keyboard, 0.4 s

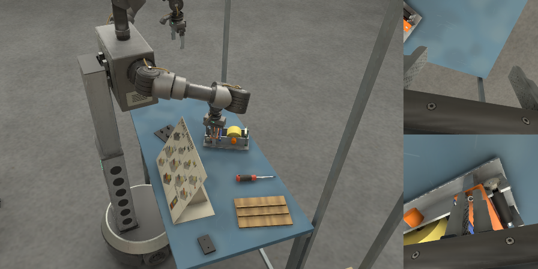R 72 1187 1405, 0 100 0, -94 0 35, 8. L -123 792 1700, 0 100 0, -43 0 90, 110. Base. Camera 2124, 0 64 76, 100 0 0

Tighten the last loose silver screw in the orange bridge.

R> e24 x7
